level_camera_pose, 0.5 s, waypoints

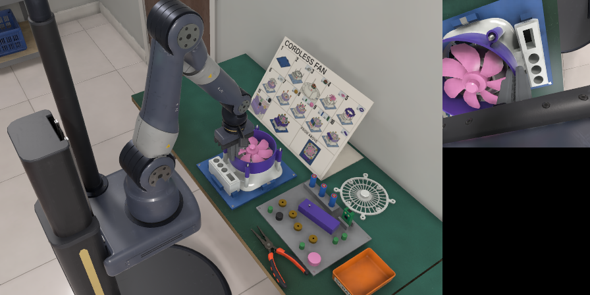R 44 1026 963, 0 100 0, -84 0 -55, 3. Base. Camera 1128, 0 72 70, 100 -1 0
R511756491500600500416500445003 B500500500

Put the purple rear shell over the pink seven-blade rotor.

R511756491500600500416500445018
